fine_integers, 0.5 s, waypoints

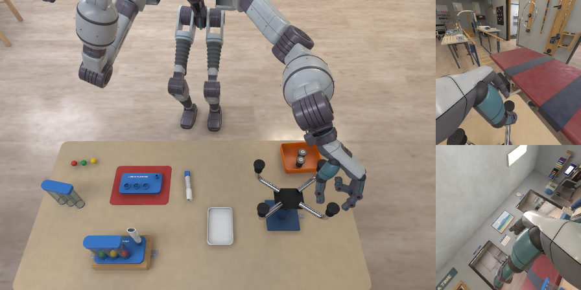R 738 -129 596, 75 64 17, 59 -76 27, 119, tips 21 -14 152, 30 130 154, 6 130 155. L 1077 580 256, 51 -8 -86, -16 -99 -1, 27, tips 22 -24 153, 22 -89 155, 9 -54 89. Base. Camera 1459 322 1019, -56 -8 -82, -13 99 -1
73843,-12859,59582,-16159,-8687,-21370,11900,2127,-1355,15192,2995,12956,15361,573,13024,15452,107705,58009,25616,29822,-2397,8283,2665,2155,-2422,15321,2249,-8871,15491,882,-5383,8870,0,0,0

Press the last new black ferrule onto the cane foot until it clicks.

73841,-12858,59594,-16166,-8695,-21359,11900,2125,-1353,15192,2996,12954,15362,572,13023,15453,107411,55512,24295,29812,-2400,8256,2578,2165,-2573,15303,2247,-8889,15496,883,-5459,9280,72,29,1
